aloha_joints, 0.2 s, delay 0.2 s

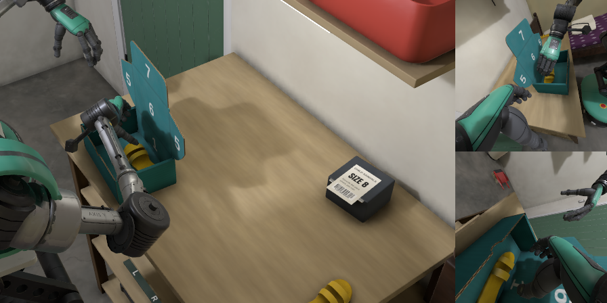R joints 52 2 -82 90 21 -54 -9, 401 230 897, 55 1 -83, 0 100 1, 72, tips 15 3 125, 21 90 126, 3 90 125, -13 90 122, -28 92 108. L joints 0 57 26 87 92 -99 -57, 369 474 988, -13 -11 -99, -61 79 -1, 93, tips 15 7 124, 21 -101 125, 4 -101 126, -13 -101 122, -28 -101 104. Torso joints 324. Base. Camera -7 -960 1978, 37 63 -68, 86 -51 0
[0.006, 0.991, 0.449, 1.526, 1.614, -1.721, -0.995, 0.97, 0.015, 0.007, 0.124, 0.021, -0.101, 0.125, 0.004, -0.101, 0.126, -0.013, -0.101, 0.122, -0.028, -0.101, 0.104, 0.911, 0.031, -1.438, 1.578, 0.372, -0.936, -0.154, 0.75, 0.015, 0.003, 0.125, 0.021, 0.090, 0.126, 0.003, 0.090, 0.125, -0.013, 0.090, 0.122, -0.028, 0.092, 0.108, 0.324, 0.000, 0.000, 0.000]

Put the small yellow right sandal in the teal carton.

[0.005, 0.991, 0.451, 1.530, 1.614, -1.721, -0.993, 0.96, 0.015, 0.007, 0.124, 0.021, -0.101, 0.125, 0.004, -0.101, 0.126, -0.013, -0.101, 0.122, -0.027, -0.101, 0.104, 0.923, 0.165, -1.322, 1.784, 0.564, -1.106, -0.107, 0.76, 0.015, 0.003, 0.124, 0.021, 0.091, 0.125, 0.003, 0.091, 0.125, -0.013, 0.090, 0.122, -0.028, 0.092, 0.108, 0.324, 0.000, 0.000, 0.000]
